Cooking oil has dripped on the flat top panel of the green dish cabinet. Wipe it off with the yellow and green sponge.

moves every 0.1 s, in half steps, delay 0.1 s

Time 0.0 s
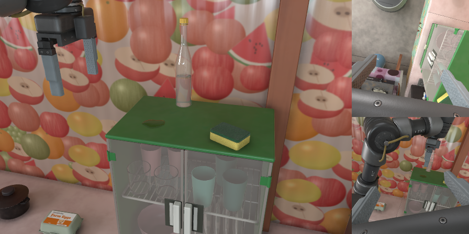C526 R417531303514507599592462489110e412579202 L454550389500600500527500596110e399518355

hold
L503500503501502501500
L508502509503508503500
L518504519504516504500
L529506530507526507500
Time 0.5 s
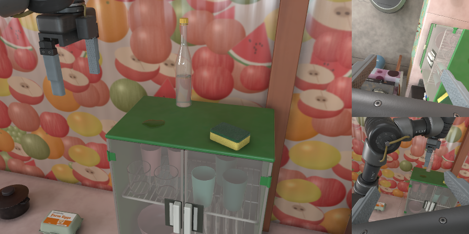C526 R417531303514507599592462489110e412579202 L455550391499600502532499595110e401518356

L538508539508532509500
L542510543510536510500
L545512543510536510500
L548512543510538507500
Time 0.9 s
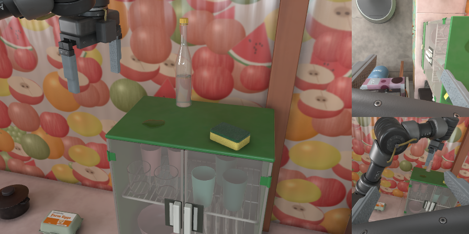C526 R418531303514507599592462489110e412579202 L463552399493599509554496584110e409520359

L549512541510538507500
L549512541510538507500
L552514542508538506500
L556516540508538506500
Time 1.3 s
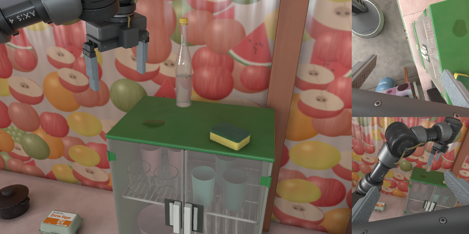C526 R417531303514507599592462489110e412579202 L474555407491598517574495567110e417523364

L556516540510538504500
L556516537510538504500
L558518536508538503500
L559520535507538504500
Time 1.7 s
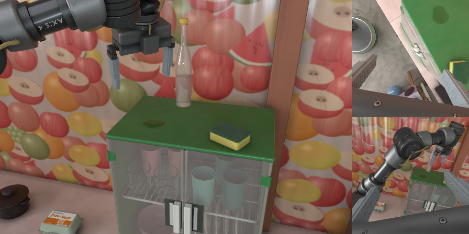C526 R418531303514507599592462489110e412579202 L485558414493597525589495545110e425526369

L559522535507538504500
L561522533508538503500
L562522532507538501500
L562524529507538501500
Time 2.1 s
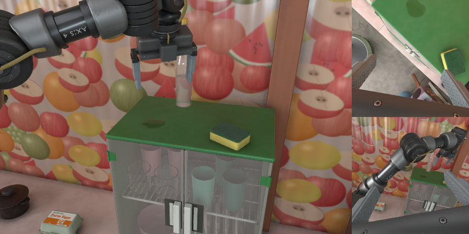C526 R418531303514507599592462489110e412579202 L497563421498595531598496520110e432531374

L561526525507540501500
L559526523506540500500
L559526523504540501500
L559528520504538501500
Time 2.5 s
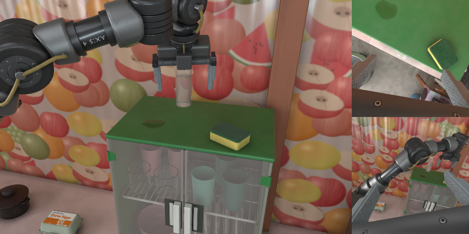C526 R417531303514507599592462489110e412579202 L509568426505594534600497492110e437535380

L558530519506538500500
L558532516506540500500
L555532513504540499500
L554532512503540500500
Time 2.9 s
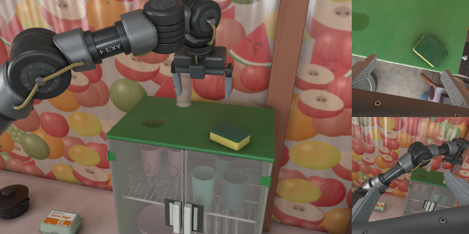C526 R418531303514507599592462489110e412579202 L521574429514593535594499466110e442540384

L551532509503538500500
L548534509503538500500
L544534505503538500500
L537532503501534499500
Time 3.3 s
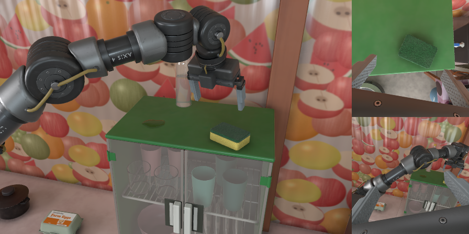C526 R418531303514507599592462489110e412579202 L531581431522592532582500442110e446544389

L527522502501526499500
L516514502501516499500
L508508500501510499500
hold
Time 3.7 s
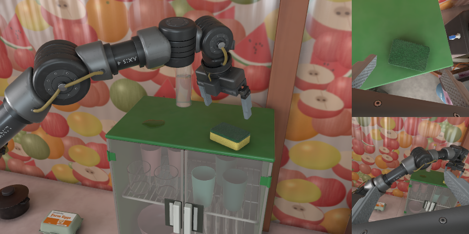C526 R417531303514507599592462489110e412579202 L535585431527592529573500432110e446545392

hold
L500500500
L500510503
L503524506
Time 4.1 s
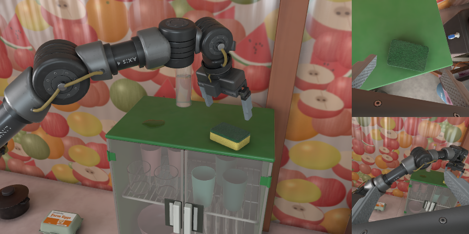C526 R417531303514507599592462489110e412579202 L535586431527592529573500431110e446545392

L506544511
L510560516
L511570517
L513570516e520526506
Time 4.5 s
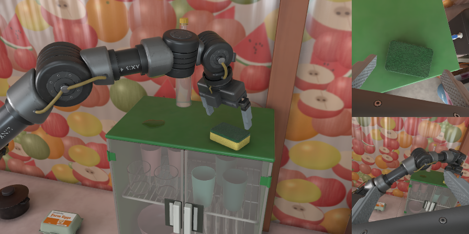C526 R417531303514507599592462489110e412579202 L537596433527592529573500431110e448547393

L511560514e521528504
L506548511499500501495e517524506
L504532507e511516506
L503520503e508512503
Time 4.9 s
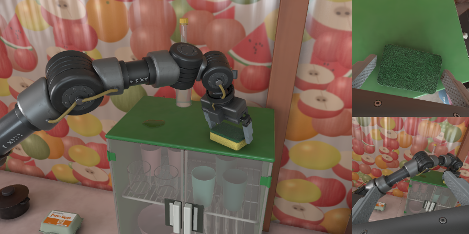C526 R418531303514507599592462489110e412579202 L539607436527592529573500431105e451552394

Le504506499
hold
hold
L500500500500500500461
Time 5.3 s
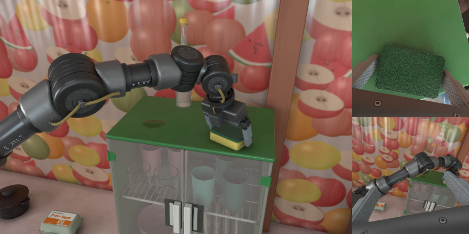C526 R417531303514507599592462489110e412579202 L539608436527592529573500431105e452553394

hold
L499500501
hold
hold
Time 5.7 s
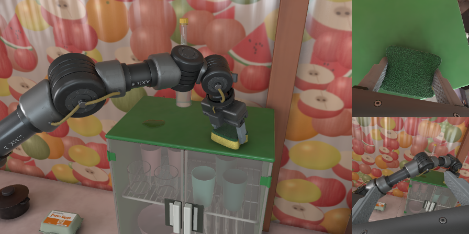C526 R417531303514507599592462489110e412579202 L539607436527592529573500431069e452553394

hold
hold
hold
L497488500
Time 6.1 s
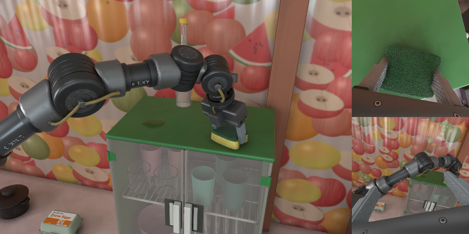C526 R417531303514507599592462489110e412579202 L539607436527592529573500431069e452553394

L489472503
L465456507
L439452512
L414464518
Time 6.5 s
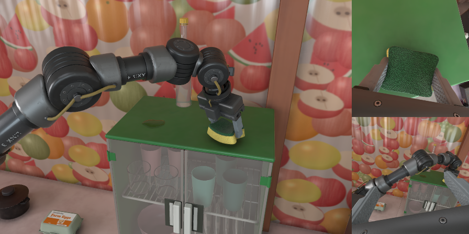C526 R418531304514507599592462489110e412579202 L533601438527592529573500431069e447546392

L397482520
L392496522
L397502523
L404510522
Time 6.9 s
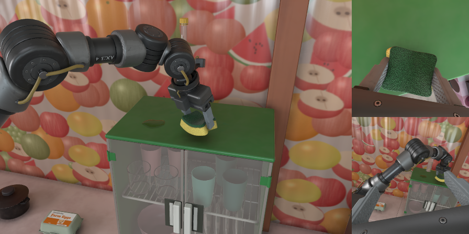C526 R417531303514507599592462489110e412579202 L512599442528592529572500431068e435533385

R501500501 L412516522
L433516515
L457510508
L480506503
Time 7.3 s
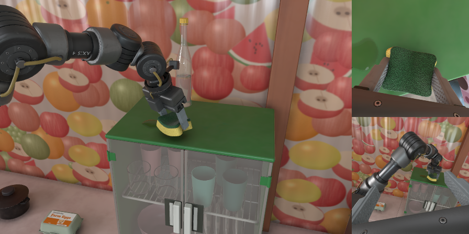C526 R417531303514507599592462489110e412579202 L499601445528592529573500431068e430529381

hold
hold
hold
hold
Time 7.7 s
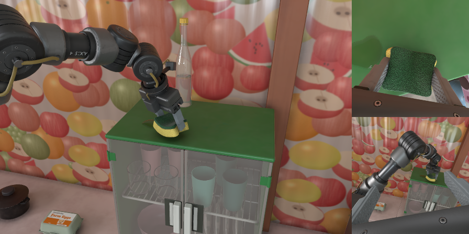C526 R418531303514507599592462489110e412579202 L498602445527592529573500431068e429529380

L491514508
L484528515
L471536528
L460532536
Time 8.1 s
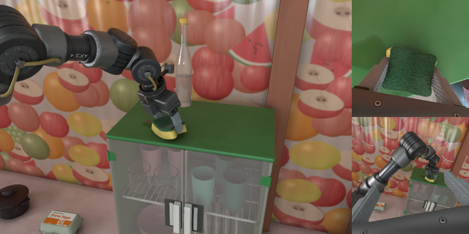C526 R417531303514507599592462489110e412579202 L495606448527592529573500431069e430529381

L447522549
L437512559e480488534
L432508564
L431506567
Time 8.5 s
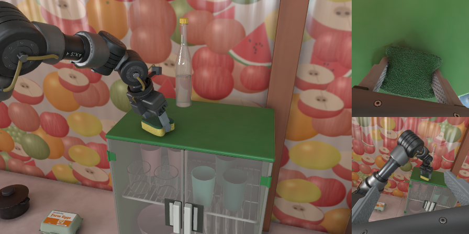C526 R417531303514507599592462489110e412579202 L484608457528592529572500431069e427527387

L441506563
L456506558
L474506551
L491504542
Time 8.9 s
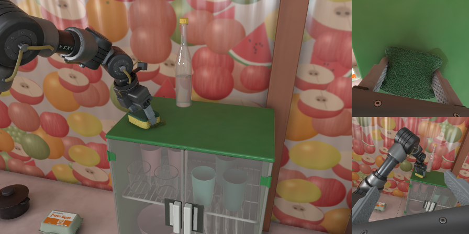C526 R417531303514507599592462489110e412579202 L475608468528592529572500431069e424526394

L514504531
L532504516
L548506492
L557504469
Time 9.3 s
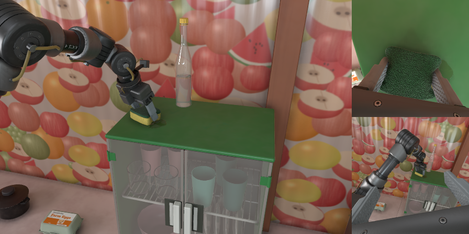C526 R417531304514507599592462489110e412579202 L479608472527592529573500431069e427529397

L564504451
L567504440
L563504438e516508470
L553504443499500499500
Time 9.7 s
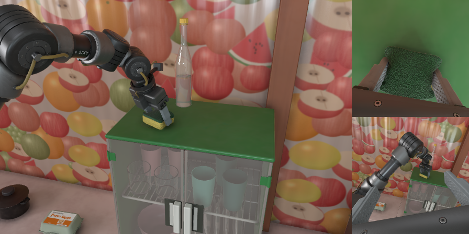C526 R417531303514507599592462489110e412579202 L491608462527592530573501431069e431531391

L532504452
L510504456
L488504467
L470502481
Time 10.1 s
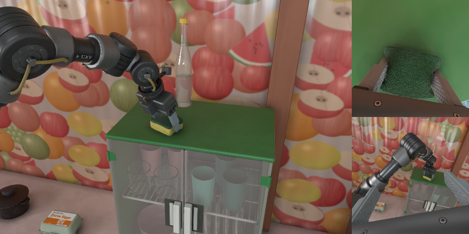C526 R417531304514507599592462489110e412579202 L494609454527592530573500432069e431530385

L456502507
L446502531
L440502548
L437504559
